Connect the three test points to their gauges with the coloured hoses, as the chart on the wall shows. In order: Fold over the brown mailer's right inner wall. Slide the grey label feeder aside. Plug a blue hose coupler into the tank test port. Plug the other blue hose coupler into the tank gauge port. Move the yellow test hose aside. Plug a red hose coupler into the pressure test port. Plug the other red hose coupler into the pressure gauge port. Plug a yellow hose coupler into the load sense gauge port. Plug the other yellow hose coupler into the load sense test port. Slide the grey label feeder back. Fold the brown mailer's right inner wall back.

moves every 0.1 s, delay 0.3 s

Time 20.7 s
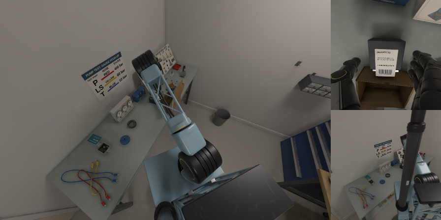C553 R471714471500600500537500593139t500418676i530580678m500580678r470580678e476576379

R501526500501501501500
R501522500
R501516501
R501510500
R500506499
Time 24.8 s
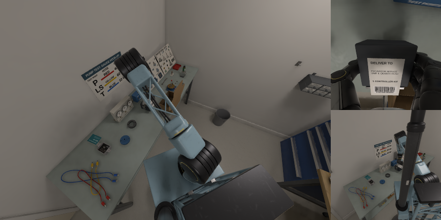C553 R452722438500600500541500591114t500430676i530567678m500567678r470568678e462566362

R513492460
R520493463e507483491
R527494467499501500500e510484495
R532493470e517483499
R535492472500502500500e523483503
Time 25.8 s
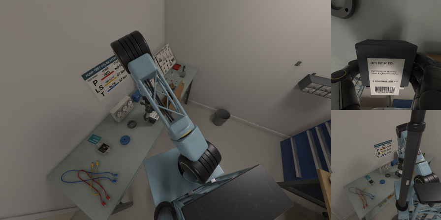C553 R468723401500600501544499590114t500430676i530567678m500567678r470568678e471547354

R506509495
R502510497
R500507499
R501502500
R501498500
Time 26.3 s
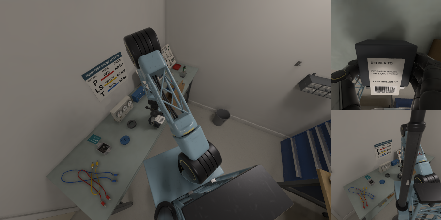C553 R478728394500600500546500589114t500430676i530567678m500567678r470568678e479548361

R501498499
hold
hold
hold
R501499500
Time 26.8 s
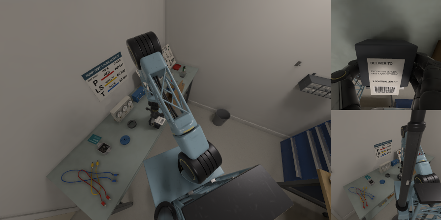C553 R478732394500600500546500589114t500430676i530567678m500567678r470568678e479551364

R501501500
hold
hold
hold
R500494500
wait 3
R500493500500500500500
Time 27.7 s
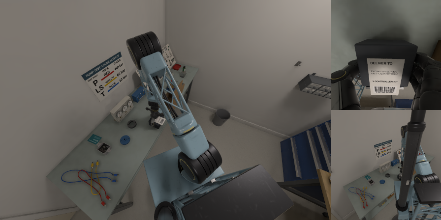C553 R478732394500600500546500589114t500430676i530566678m500567678r470568678e479551364

hold
hold
hold
hold
R501500499t500516502i500491501m500490501r500490501
Rt500499500i500499500m500499500r500499500
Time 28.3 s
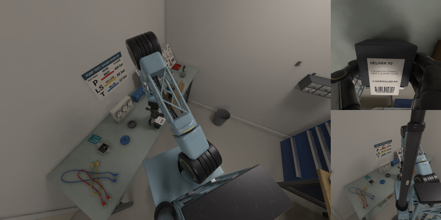C553 R478732394500600500546500589114t500430676i530566678m500567678r470567678e479551363

Ri500501500m500501500r500501500
hold
Rt500501500i500501500m500501500r500501500
Rt500499500i500501500m500501500r500501500
Rt500496500i500505500m500505500r500505500
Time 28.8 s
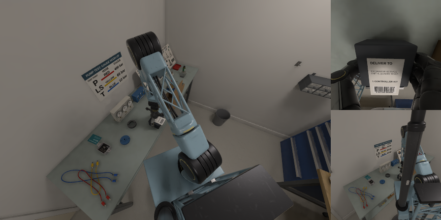C553 R478732394500600500546500589118t500427676i530568678m500568678r470569678e479551364

Rt500492500i500510500m500509500r500509500
R500500500t500490500i500511500m500510500r500510500
Rt500493500i500507500r500506500
Rt500497500
hold
hold
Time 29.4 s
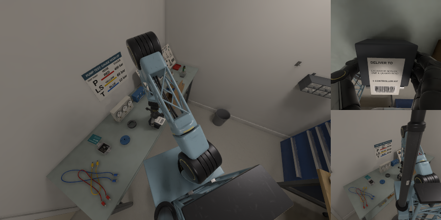C553 R478732394500600500546500589133t500420676i530578678m500577678r470578678e479551364

hold
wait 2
R500494500
R500483500
R501472499
R502466499
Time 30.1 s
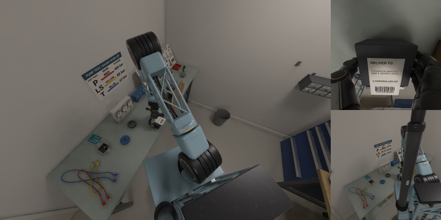C553 R478732394500600500546500589140t500417676i530580678m500580678r470580678e479551364

R505461498
R510456495
R514454492
R517456491
R515464492
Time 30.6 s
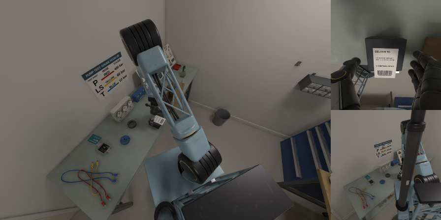C553 R480715393500600501546500589139t500417676i530580678m500580678r470580678e480540353

R511475494
R506486497
hold
hold
hold
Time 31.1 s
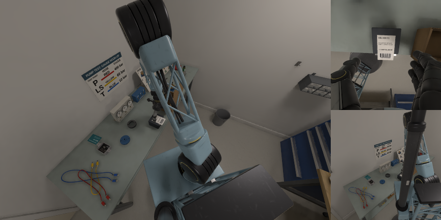C553 R487696390500600501546499589139t500417676i530580678m500580678r470580678e486524338

hold
Ri500502499r500502500
Rt500497500i500514496m500503500r500511497
Rt500493501i500528490m500507501r500530489
Rt500492500i500536483m500509500r500532487
Rt500494500i500527485r500530483
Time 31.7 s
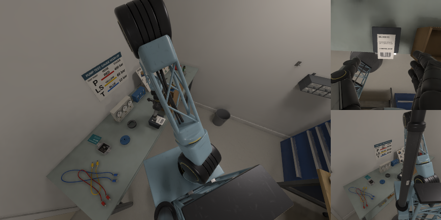C553 R487696389500600500546500589139t500417676i530581678m500580678r470581678e486524336

Rt500496500m500503500r500517488
Rt500498500i500507495r500510492
Ri500505496
hold
R498500497500500501500t500504500m500496500
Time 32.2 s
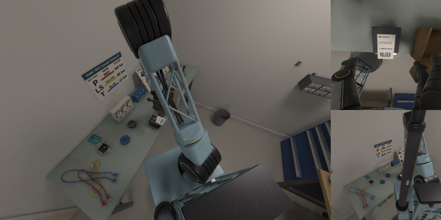C553 R487696389500600500546500589152t500408676i530620661m500590678r470620661e486524336

R494501492501500502500t500507500m500493500
R487503484502500503500t500509500m500490500
R478506473503500504500t500510499m500490499
R474507467504500505500t500510499m500490499
R474507468504500505500t500508500m500490500
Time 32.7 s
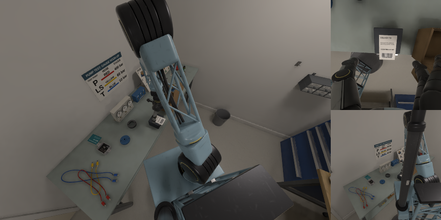C553 R485696387498600501546500589148t500413676i530625657m500585679r470625657e487523336

R476506471503501505500t500507500m500490500
R476506472503501505500t500506500m500489500
R477506472503503505500t500507500m500489500
R479506473503505505500t500507500m500489500
R479505474503507505500t500508500m500489500
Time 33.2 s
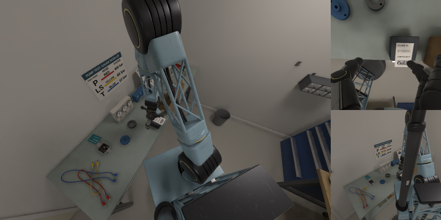C553 R472700371491599508546497589119t500426676i530625657m500568678r470625657e491521335

R474506470503512506500t500508500m500489500e514511525
R469507463504519507500t500509500m500489498
R466508460506524506500t500509500m500488493
R466509460506526505500t500509500m500488488
R466510460506526505500t500509500m500489485
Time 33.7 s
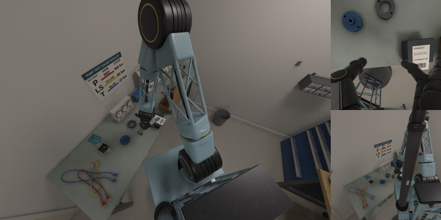C553 R459703356485597517560496580092t500436676i530625657m500552678r470625657e499523345

R467509462507526504500t500509500m500490489
R469508463507526503500t500509496m500492494
R469508463507525502500t500510491m500497498
R468509463507525501500t500511487m500497500
R467509462508526500500t500510485m500498500
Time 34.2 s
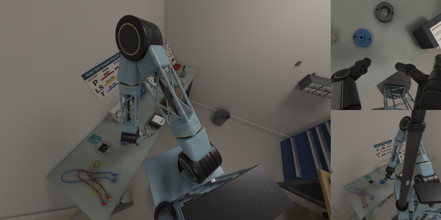C553 R441708336490593535591494542061t500448676i530625657m500533661r470625657e480536348

R467509461508527499500t500510489
R466509461507527498500t500507496
R468509464507527497500t500499505i500497502m500494498r500498501
R471508468506527497500t500494504i500500501m500500499r500499500e465535481
R474507472505527498500t500499498m500501500r500501499e473533487
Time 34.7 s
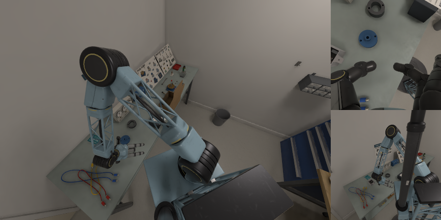C553 R425712316510587548599493493040t500465658i530625657m500529660r470625657e451550335

R478506477504527498500t500503496i500502499
R480505480503528497500
R481505482502528497500t500503499
R482505483502528497500t500503499e488531506
R483505483502528497500t500503500e490532509
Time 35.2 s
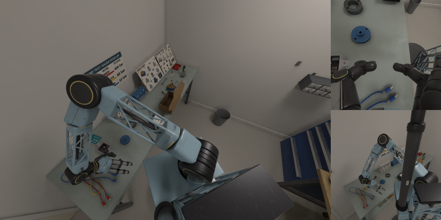C553 R411715300538581544582491444039t500465659i530625657m500528660r470625656e434568326

R482505483501528497500
R482505483501528496500
R483505484501528496500
R483505484500528496500
R484506485499527497500
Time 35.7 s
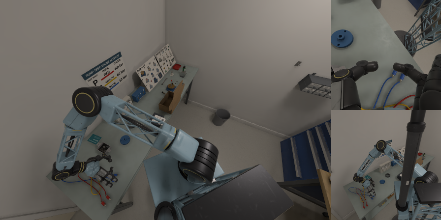C553 R402718290560577520542490410036t500469658i530625657m500528660r470625656e427583327

R486508486499525497500e502527519
R489509489499521498500e504534526
R492512492499515498500e506534525
R496511495499509499500e505528519
R499509498e504520513
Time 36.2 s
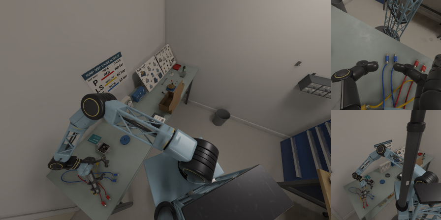C553 R393721281568572488494490401035t500469658i530625657m500528660r470625656e425597331

R501506500e503509507
R501503500e501505503
Re501502502
hold
hold
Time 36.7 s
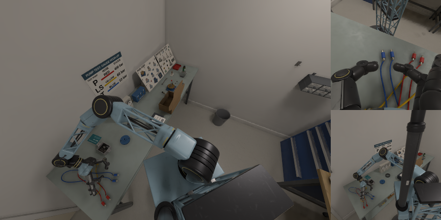C553 R392726279567571480483489402035t500469658i530625657m500528660r470625656e427609339

R503503500t500503500m500497500
R506508499t500504500m500495500
R511516498t500504500
R515521497t500500499m500499500r500499501
R516523496t500504498i500498502m500493497r500496504
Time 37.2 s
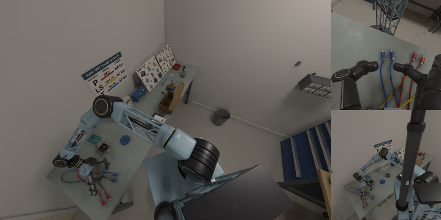C553 R392727279567571480483489402033t500470658i530625657m500527660r470625656e427610340

R515523497500499501500t500501500i500500499m500499500r500499500
R510521498t500501499i500499500m500497499r500499500
R505517499t500505498i500497502m500492497r500497503
R501513499t500501500i500503497m500502501r500502498
R501510500t500500501i500503497
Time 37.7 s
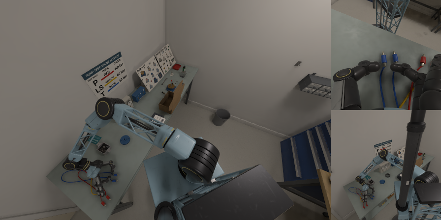C553 R400738277567572481484489402024t500474657i530623659m500521659r470622659e427615341

R500507500i500503497r500502498
R500507500t500498502i500503497r500503497
Rr500503497
Rt500500503i500509492m500499501r500501499
Rt500503503m500496501
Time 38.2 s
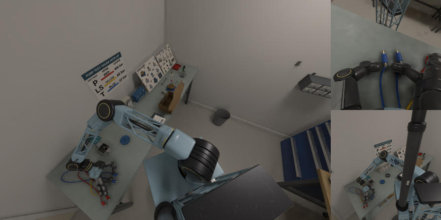C553 R400743277566572480484488402022t500477656i530616664m500522659r470624658e426619341

Rm500495500
Rt500503502m500495500
R500507499m500495500
Rm500495500
Rt500502502m500495500
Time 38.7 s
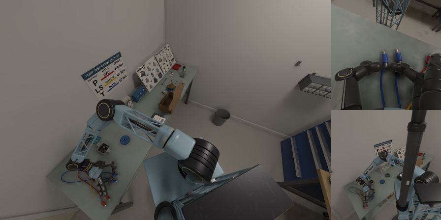C553 R400743277566572481484489402017t500478656i530620661m500519660r470624657e427618341

Rt500502502m500495500
Rt500503502i500504496m500495500
Rm500495500
Rt500499501m500499499
Rt500502500i500503497m500494497r500499501
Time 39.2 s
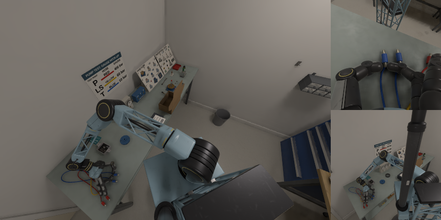C553 R400743277566572481484489402008t500480656i530620661m500512660r470625657e427618341

Ri500502498r500497503
Ri500501499r500496503
Rm500496498r500495504
Ri500502498
Rt500503501r500493506
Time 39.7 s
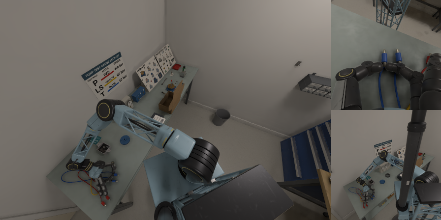C553 R400743277566572481484488402004t500481656i530618663m500509660r470625657e427618341

hold
Ri500504497r500493506
Rr500493506
hold
R501505499m500496499
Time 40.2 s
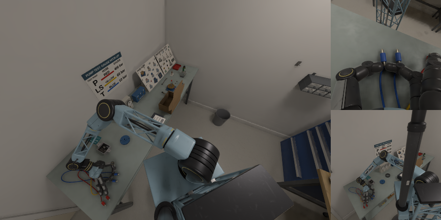C553 R400743277566572480484488402003t500481656i530615665m500508659r470624658e427618341

R501503499m500496498r500494505
R501497499
R501488500
R503478505501498499500t500504499m500495498r500494504
R504470512500495499500i500499501r500495504
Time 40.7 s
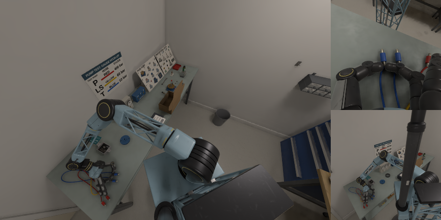C553 R400742277566572480484488402002t500482657i530619662m500507659r470623658e427618341

R506468523500491500500t500505498i500497502m500494497r500493505
R509469534500486500500t500505498i500496503m500492496r500493505
R512471544500483499500t500506498r500494504
R514472550500480499500t500506497i500495503m500491495r500495503
R515473554501479499500t500507496i500495503m500490494
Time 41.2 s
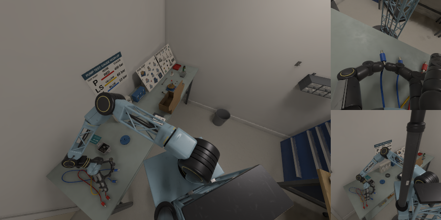C553 R402729284568572487494488401001t500482658i530617664m500507660r470613666e430608344

R516474554501478499500t500508496i500495503m500489493
R516475554501478499500i500494504m500488493r500498501
R516476555501477500500m500487493
R516480557500477500500t500509495i500495503m500486492r500498501e522474515
R517485558500477499500t500510495i500496502m500485491r500497502
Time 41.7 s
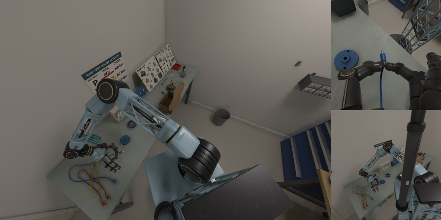C553 R410715312568572512530488405001t500483658i530610668m500507660r470607670e437592350

R518492560501476499500
R518496561501476500500t500511494i500497502m500484490r500497502
R518498561501476500500i500497502m500483489r500497502
R519499562501475500500t500512493i500496502m500482488r500496502
R519500562501475500500e533481518
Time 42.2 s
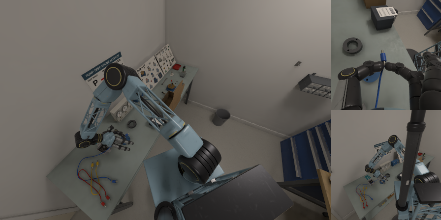C553 R418707343557572539566488426001t500483659i530604672m500507661r470604672e450578358

R519500561500475500500t500513492i500497501m500481487r500496502
R519500562500475500500i500497501m500480487r500497501
R519500562500475501500i500497502r500496502
R519500562500475501500
R520500563501476501500
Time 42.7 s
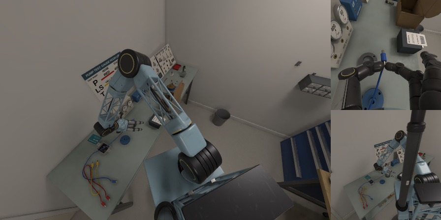C553 R427707376535572560592487462001t500483659i530599674m500507661r470599674e466568366

R520500563501476501500t500514492i500498501e548486517
R519499563500475500500e551488517
R520500562500475500500
R520501562500475501500
R520503562500475501500
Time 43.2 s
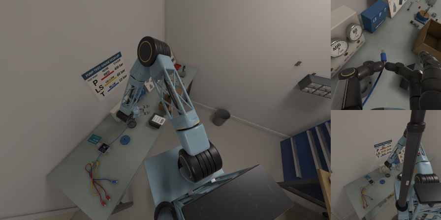C553 R436707409506572569599487505000t500483659i530596676m500507661r470595676e488558375

R520505562500476501500
R519506562500476501500
R519508562500476501500m500479486r500499500
R519508562500476501500
R520509561500476501500
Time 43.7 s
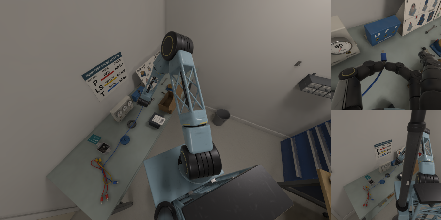C553 R444708442477572565588486546000t500484659i530595676m500507661r470595676e513557382

R519510559500477500500
R518512556501479500500
R512516546505485500500
R507522533509493499500
R498528518513500497500
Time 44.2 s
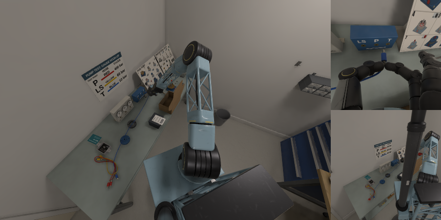C553 R452713473453573550561485578000t500484659i530595676m500507661r470594676e540571392

R491532506516506496500e472525510
R489531499515509496500e463523509
R491526498512509496500
R494517499508506497500
R496509500505503498500
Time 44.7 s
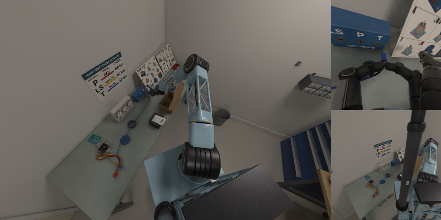C553 R453726485454565561555467577000t500484659i530595676m500507661r470594676e545590399

R499504500
hold
R499501500500501500500
hold
hold
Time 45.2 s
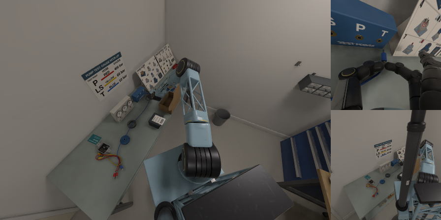C553 R451732485461559570559458569000t500484659i530595676m500507661r470594676e534596401

hold
R500499499502499499500
R499499499503499498500
R499499498506498496500
R499498498508497495500
R500498497510497494500
